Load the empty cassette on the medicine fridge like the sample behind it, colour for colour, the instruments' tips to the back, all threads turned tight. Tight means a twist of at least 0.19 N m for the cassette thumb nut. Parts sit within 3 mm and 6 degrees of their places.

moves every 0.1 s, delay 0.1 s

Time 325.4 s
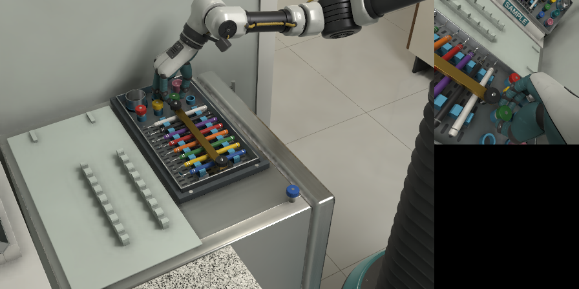C542 R470717534498600500413498451018t515530624i524563625m506563625r489543556l478542551e570679562

Rt500499500i500501500m500502500
Rt500497500i500504500m500504500
Rt500496499i500506500m500506500
Rt500497500m500506501
Rm500506501
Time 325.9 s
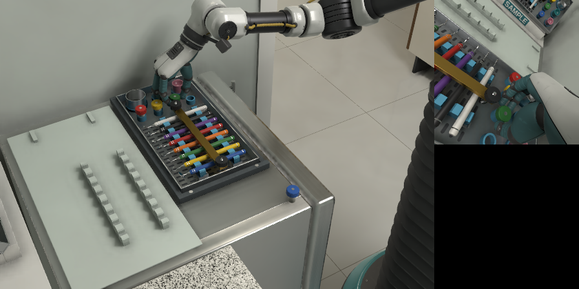C542 R470717535498600500413498452025t515526624i524567625m505564624r489543556l478542551e570679562

Rm500507502
Rm501508502
R501498498m501508502
R501496498m501509502
R500489498500499500500m500509502
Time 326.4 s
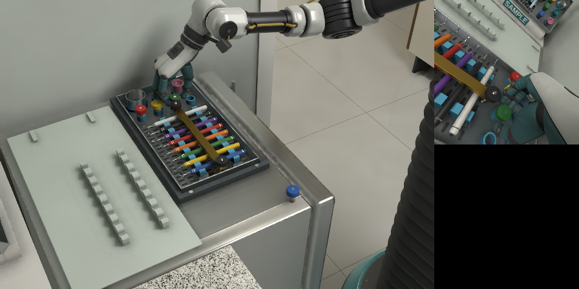C542 R470717535498600501412498452028t515524624i524569625m506566625r489543556l478542551e570679563

R501481497t500497500i500503501m501513502r500499502l500499501
R505476493500498500500i500503500m501508500r501497503l501498505
R510475488500497500500i500503500m500500499r500498506l500499503
R519484478500494500500m500496499r500499504l501498503
R528493468500491500500t500499500m500496499l501498503
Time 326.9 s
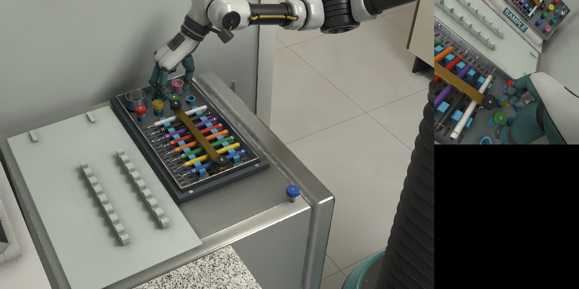C542 R472708531498600500414498449038t515522624i524572625m506576626r490540561l478540555e570676566

R535498459500488499500r500500502
R538498454500486499500i499500500m500499500r500500502
R540499451500486499500r500500502l500500502
R540499451500486499500r500500502
R540498451500486499500r500500502
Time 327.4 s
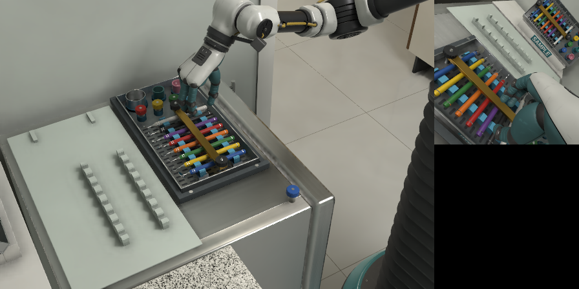C542 R491708509498600500428499431037t515521624i523573625m506573625r490540564l479538558e576685562

R540498451500486500500r500500502l500501501
R539498452500486500500
R540499451500486499500
R540498451500486499500
R539498451500486499500
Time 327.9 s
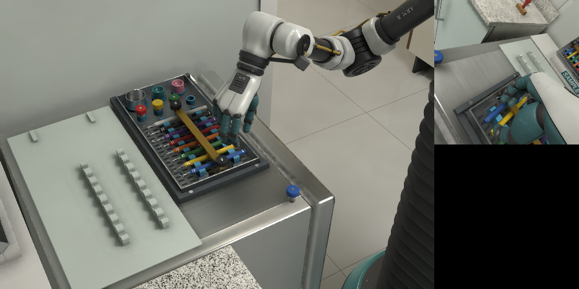C542 R512708483499600500448500415037t515521624i523573625m506573625r490540566l478539560e582700539

R538498453500486499500
R535498456500487500500
R531499463500489500500
R525499471500492499500
R516503481500495499500
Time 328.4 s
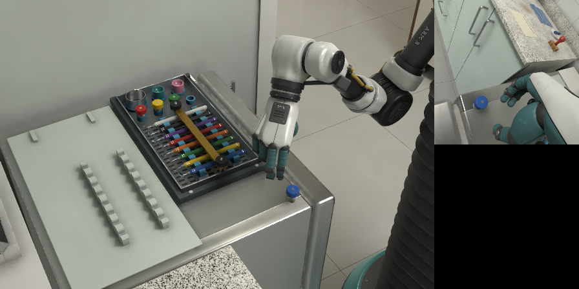C542 R531708461499600500469500405037t515521624i523573625m506573625r490540566l478539560e594706509

R509506490500497500500
R504505497
hold
hold
hold
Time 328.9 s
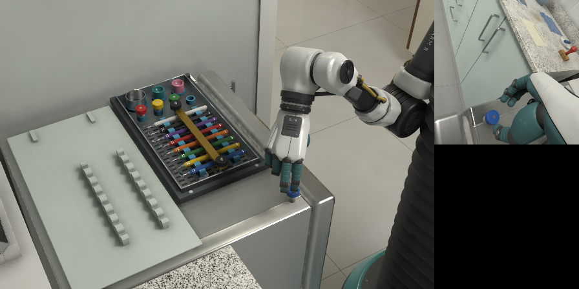C542 R534710457500600500473500404037t515521624i523573625m506573625r490540566l478539560e597706506

R502504499
R503509499
R503514500
R503515500t500505500i500496500m500495500
R502514500
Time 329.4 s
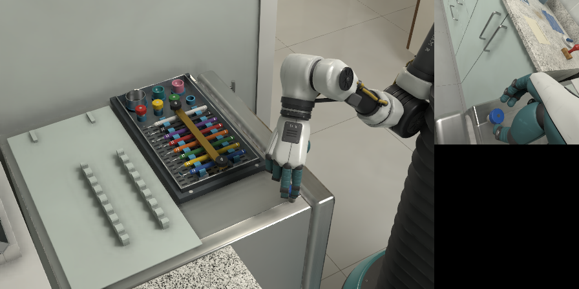C542 R534716457500600500472500404035t515522624i523572625m506572625r490540566l478539560e600708508

R502509499t500505500i500496500m500495500
R502504499t500504500i500496500m500495500
Rt500504500i500496500m500495500
R501499500t500504500i500496500m500495500
Rt500504500i500496500m500495500
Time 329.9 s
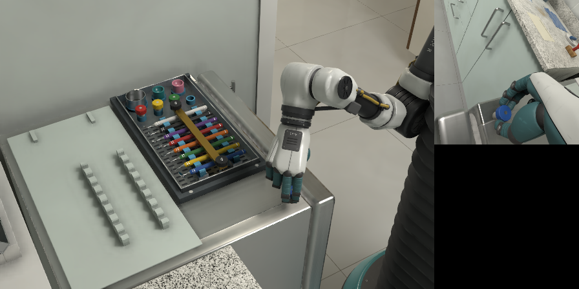C542 R535719457500600500472500404021t515528625i523565625m506564626r490540566l478539560e602708508

Rt500499500i500496500m500500499
Rt500505499i500499500m500498499
R501497500t501513496i499496498m500494497r500500497l501500498
R501490499t501516495i499495498m500493497
R501481499t501514496r500500497l501501497
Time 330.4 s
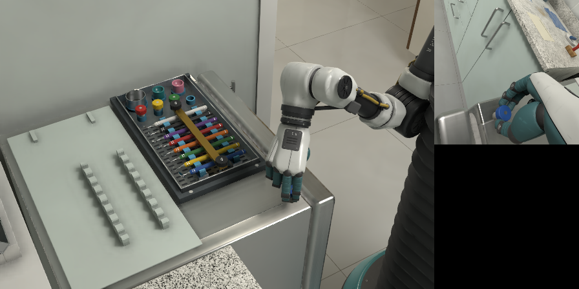C542 R534717457500600500472500404019t515530624i523564625m506563625r490540564l479539558e601708508

R501473500i499493498m499492497r500500497
R500469502r500500497l501500498
R495472509r500500497l500500498
R489476518
R481485531m500493498r500501497l500500498
